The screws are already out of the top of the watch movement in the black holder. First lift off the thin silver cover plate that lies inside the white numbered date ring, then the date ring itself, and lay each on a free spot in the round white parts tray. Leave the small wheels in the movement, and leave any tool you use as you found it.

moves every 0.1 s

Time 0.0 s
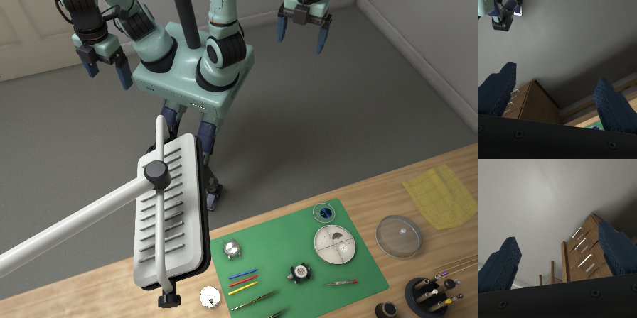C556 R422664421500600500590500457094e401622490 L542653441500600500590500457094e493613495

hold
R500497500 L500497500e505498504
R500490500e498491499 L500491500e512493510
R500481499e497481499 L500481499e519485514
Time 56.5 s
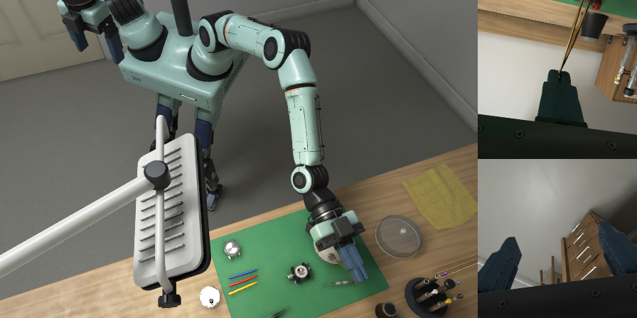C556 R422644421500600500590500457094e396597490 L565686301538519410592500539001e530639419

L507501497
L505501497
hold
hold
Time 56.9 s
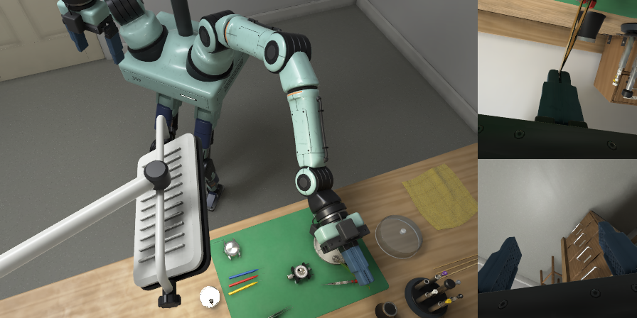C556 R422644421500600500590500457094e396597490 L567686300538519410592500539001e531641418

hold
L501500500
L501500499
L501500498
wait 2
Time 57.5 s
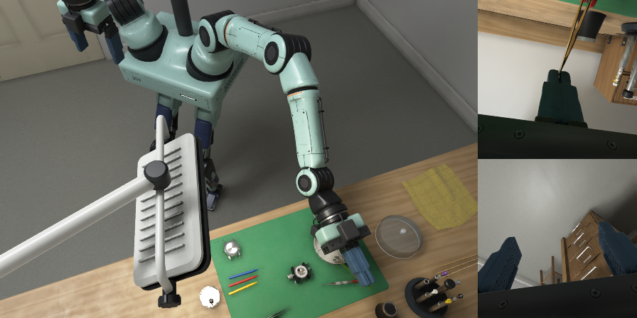C556 R422644421500600500590500457094e396597490 L567686299538519410592500539001e531642418

L500500499
hold
L501500499
hold
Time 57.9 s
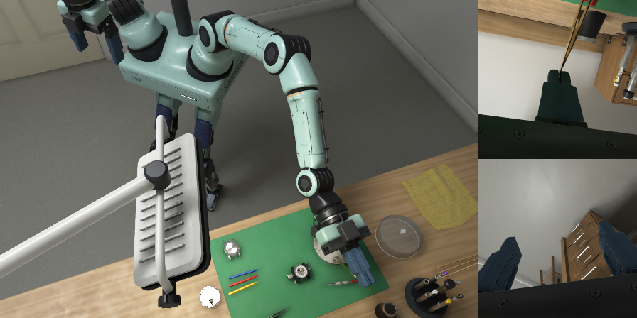C556 R422644421500600500590500457094e396597490 L567686299538519410592500539001e530642418

hold
hold
hold
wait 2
L500501500
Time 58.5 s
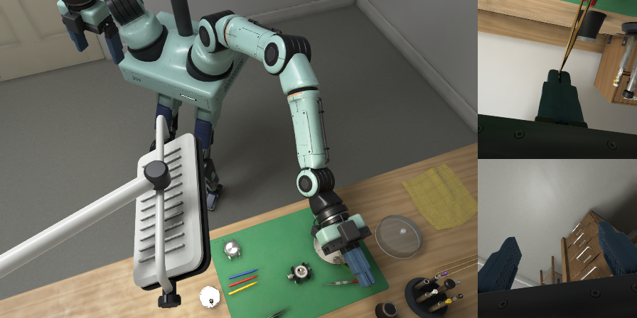C556 R422644421500600500590500457094e396597490 L567686299538519410592500539001e531642418

hold
hold
L500501499
hold
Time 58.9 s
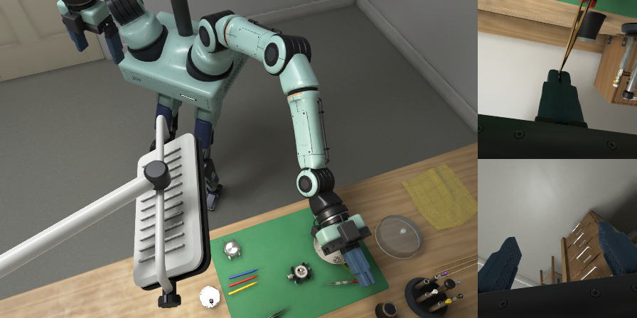C556 R422644421500600500590500457094e396597490 L567686299538519410592500539001e531642418

hold
L500500499
hold
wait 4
L500499500
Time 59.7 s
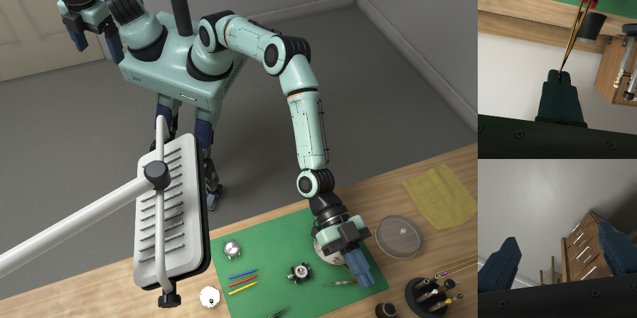C556 R422644421500600500590500457094e396597490 L567686298538519410592500539001e530643417

hold
L500497499
L500497499
hold
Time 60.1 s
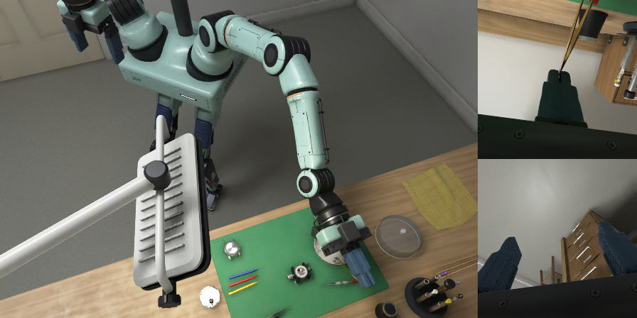C556 R422644421500600500590500457094e396597490 L567686298538519410592500539001e530642417

hold
hold
L500497500501502500500
L499494500503504500500
L497489501506508500500
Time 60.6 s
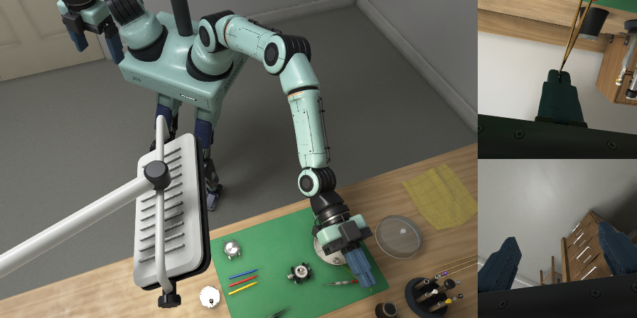C556 R422644421500600500590500457094e396597490 L567685298536520409593499537001e531642418

L493488502508510500500
L488490504510513499500
L482495505511515499500
L477502508512516499500
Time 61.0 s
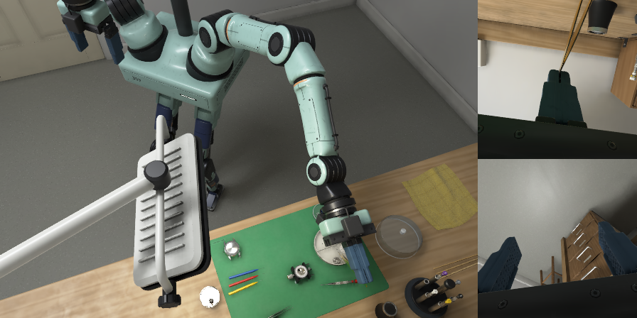C556 R422644421500600500590500457094e396597490 L564682299524530408597495524001e533638422

L473506509513516499500
L470510510513517499500
L470510510513517499500
L471511511513517499500
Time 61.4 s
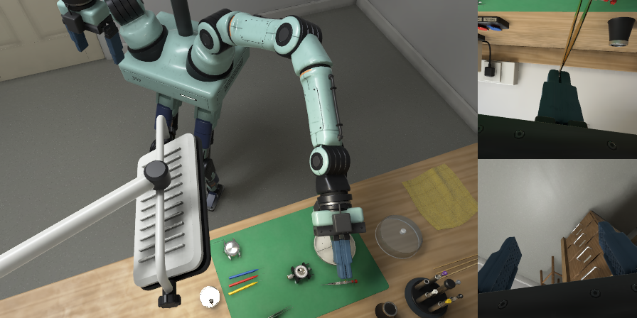C556 R422644421500600500590500457094e396597490 L554684302507543410600492504000e537637426

L471511512512516499500
L471511512512516499500
L470511512512516499500
L471510512513517499500
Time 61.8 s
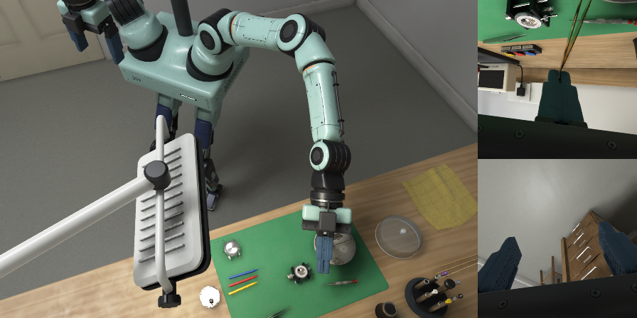C556 R422644421500600500590500457094e396597490 L544688306491556418598491483001e539637427

L471510512513517499500
L471509512513517499500
L471510513513516499500
L471510513512516499500
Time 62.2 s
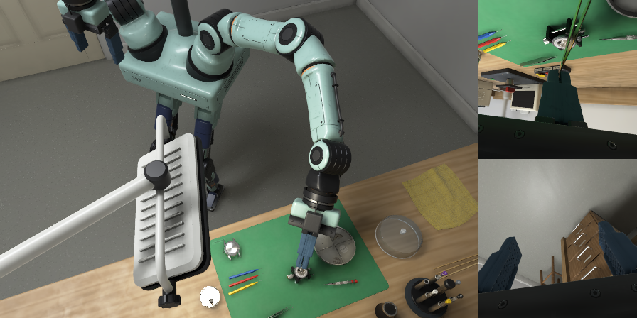C556 R422644421500600500590500457094e396597490 L534691311477568430593494463001e538639425

L472510513512515499500
L476512511510513499500
L481513509509511499500
L488517506506507500500
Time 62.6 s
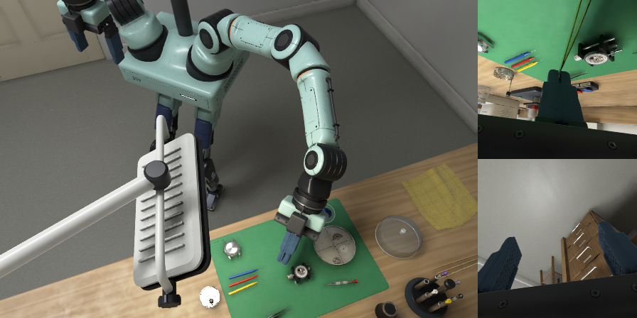C556 R422644421500600500590500457094e396597490 L526695315467576444586499448001e535641421

L494517503503504500500
L497518501
L499517501
L500513500
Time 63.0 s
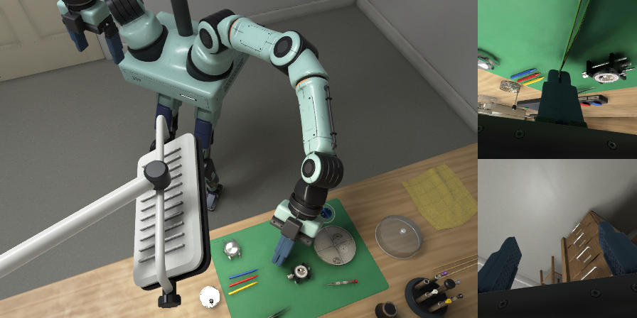C556 R422644421500600500590500457094e396597490 L524701316466578447584500445001e535644420

L500509500
L500505500
hold
hold
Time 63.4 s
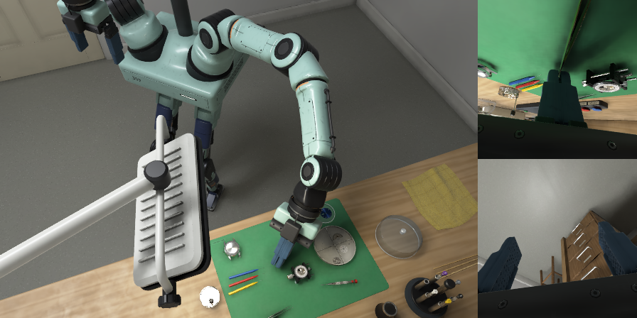C556 R422643421500600500590500457094e396597490 L524703316466578447584500445001e536645420

L500501500501500500500
L500501500502500499500
L500502500
L500502499503500498500
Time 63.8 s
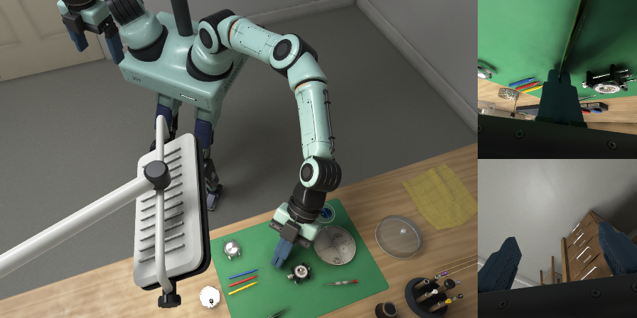C556 R422644421500600500590500457094e396597490 L524704316466579449584500445001e535645419

L500503499503500498500
hold
L499502500
L500500500
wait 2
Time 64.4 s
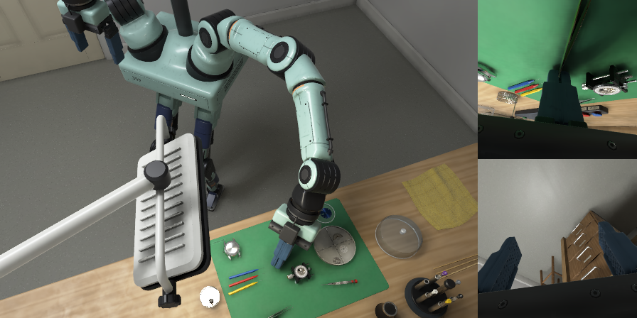C556 R422644421500600500590500457094e396597490 L524704316468581451584500445001e533646418

hold
hold
hold
L500500500500500500509
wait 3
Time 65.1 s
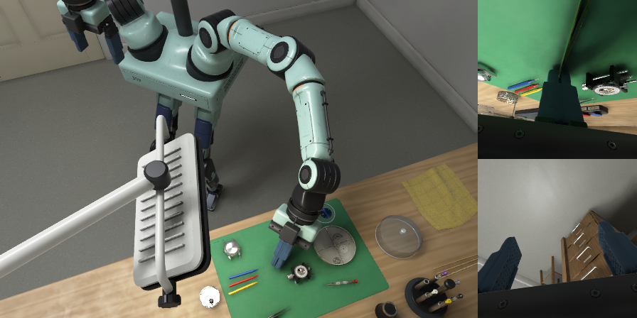C556 R422644421500600500590500457094e396597490 L524704316468581451584500445001e533646418

hold
L500500500500500500510
L500500500500500500509
hold
hold
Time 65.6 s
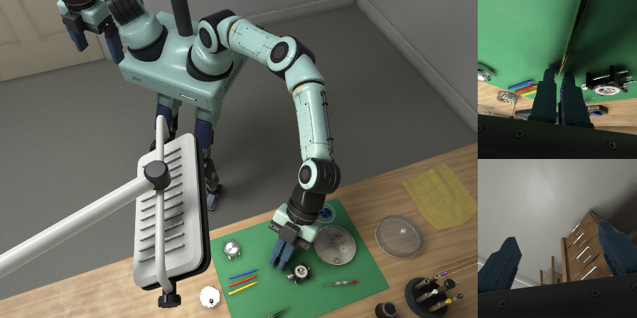C556 R422644421500600500590500457094e396597490 L524704316468581451584500445010e533646418

L500500500500500500506
hold
hold
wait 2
L500500500502500499500
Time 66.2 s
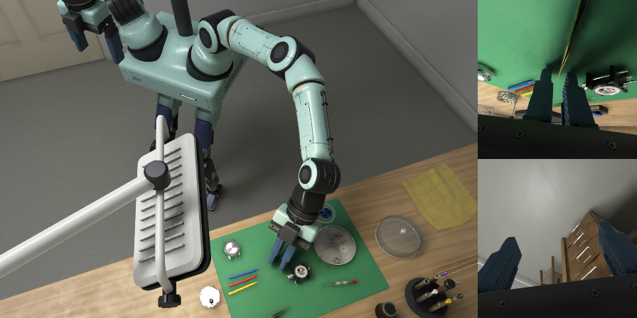C556 R422644421500600500590500457094e396597490 L524704316468581451584500445016e533646418

L500501500503500498500
L500502501506500496500
L501503501506500496500
L501502501506500496500
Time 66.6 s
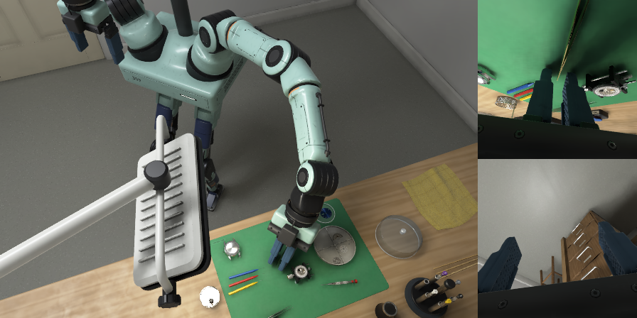C556 R422644421500600500590500457094e396597490 L524705316471585456584500445016e531647416

hold
L500500501502500498500
hold
hold
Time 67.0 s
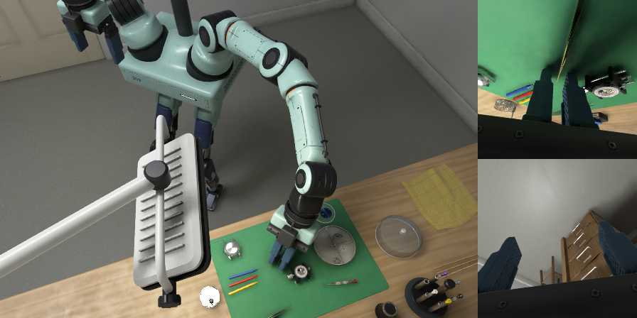C556 R422644421500600500590500457094e396597490 L524705316473587458584500445016e529647414

hold
L500501499500500500497
L500502499
hold
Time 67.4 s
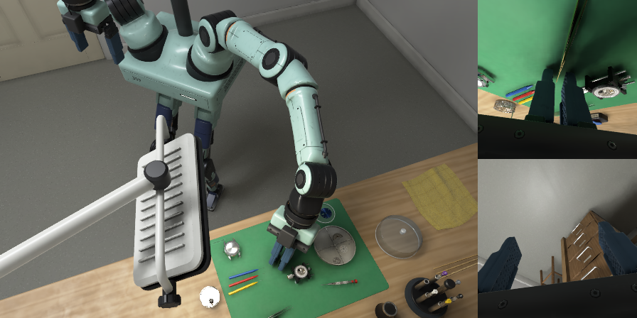C556 R422644421500600500590500457094e396597490 L524705316473587458584500445013e529648414

hold
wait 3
L499500500500500500487
hold
hold
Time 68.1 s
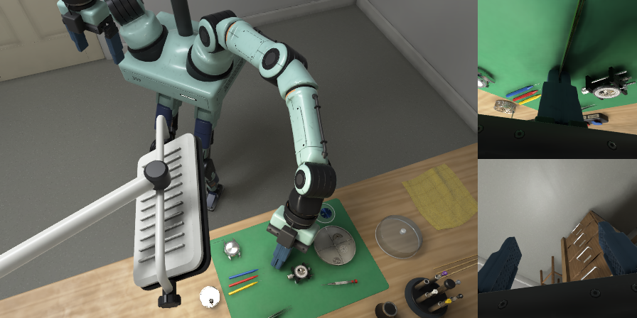C556 R422644421500600500590500457094e396597490 L524705316473587458584500445001e529648414

hold
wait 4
L500500500500500500507
hold
hold
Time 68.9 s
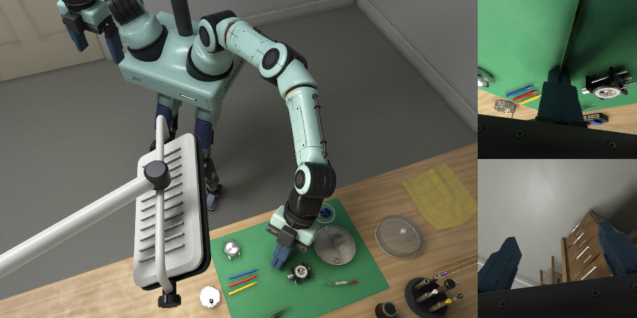C556 R422644421500600500590500457094e396597490 L524705316473587458584500445001e529648414

hold
hold
L500500500500500500490
hold
hold
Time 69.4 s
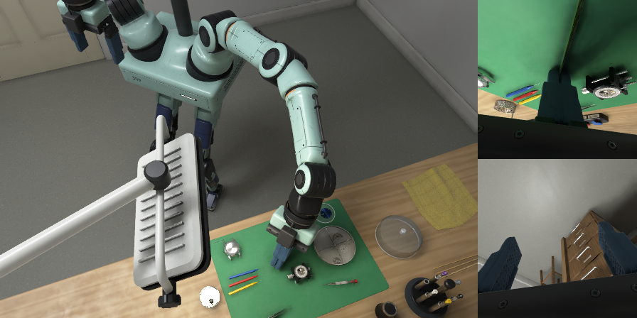C556 R422644421500600500590500457094e396597490 L524705316473587458584500445001e529648414

hold
hold
hold
hold
L500497500
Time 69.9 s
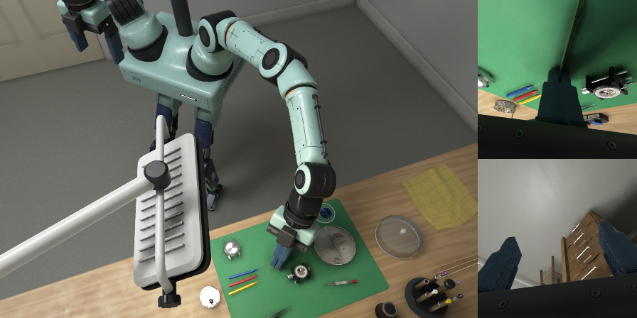C556 R422644421500600500590500457094e396597490 L524705316473587458584500445001e529648414

L501493500
L501487499499499501500
L501484498498498501500
L502481495496496501500
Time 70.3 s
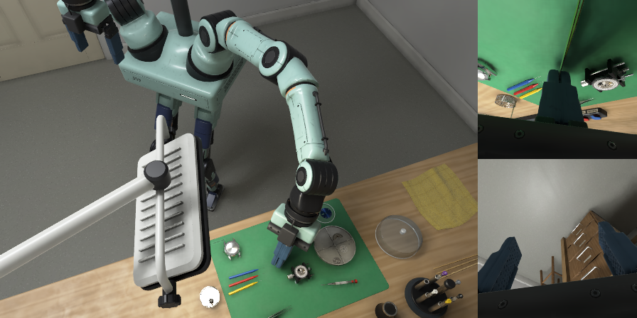C556 R422644421500600500590500457094e396597490 L524702316473586457584500446001e529646415

L503481492494494501500
L505482488492492502500
L506485485490490502500
L508486483488489503500
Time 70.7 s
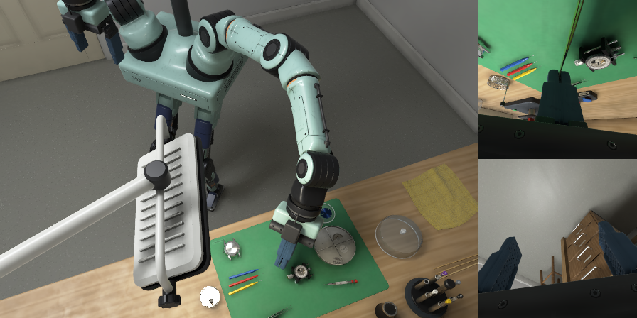C556 R422644421500600500590500457094e396597490 L526696312475582448588497453001e529643417

L507487483487488503500
L508487484487488503500
L508486484487488502500
L508486484488488503500
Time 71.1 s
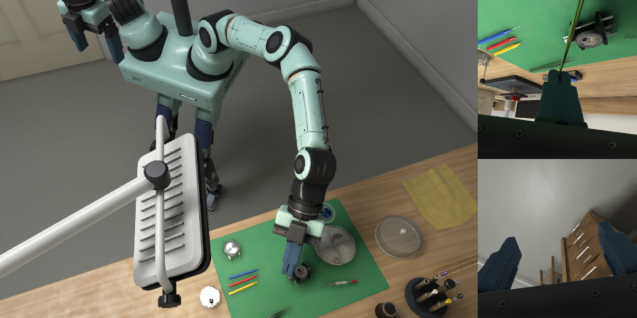C556 R422644421500600500590500457094e396597490 L528691306481572433594494467001e531639419

L508486483487488503500
L508486484487488503500
L508486484487488502500
L508485484488488502500
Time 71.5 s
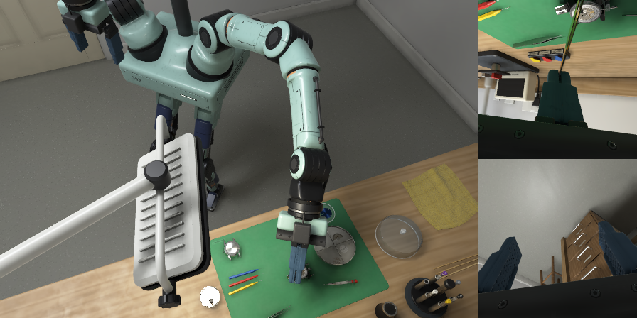C556 R422644421500600500590500457094e396597490 L531687301489560421598494482001e531637420

L508486484488488503500
L508487484488488503500
L509487485487488503500
L508486485487488502500
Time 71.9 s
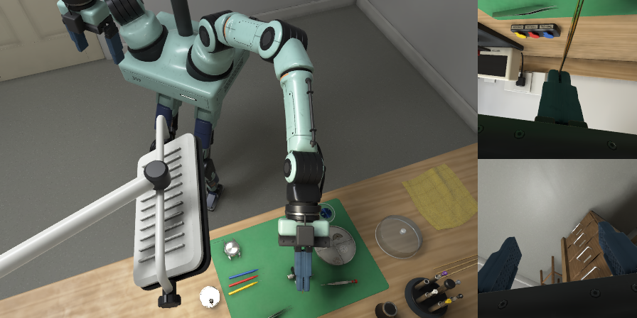C556 R422644421500600500590500457094e396597490 L534682295499548412600495497001e527635419

L508486486488488503500
L507490487489489502500
L507494489491491502500
L505501493493494501500
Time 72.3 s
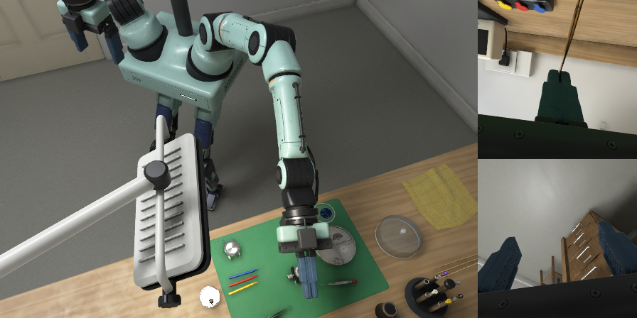C556 R422643421500600500590500457094e396597490 L536678291510536407599499510001e520634416

L503505496496496501500
L502507498
L500507499
hold
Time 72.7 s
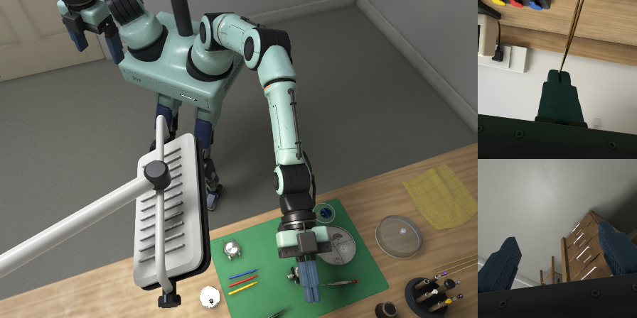C556 R422644421500600500590500457094e396597490 L537680290513533406599500513001e519636414

L500503500
hold
hold
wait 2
L501501500500499500500
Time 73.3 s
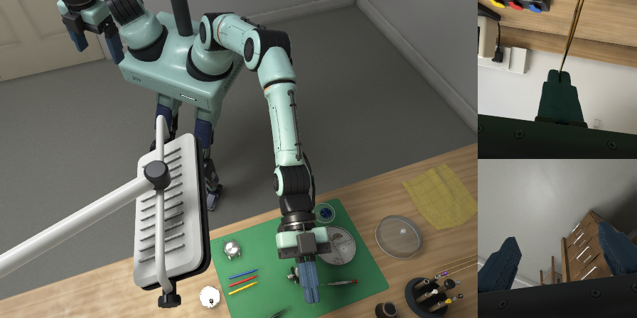C556 R422644421500600500590500457094e396597490 L537681290513533406599500513001e519636414

L502502500500498500500
L503503500500497500500
L503503499500496500500
L504503500500496500500
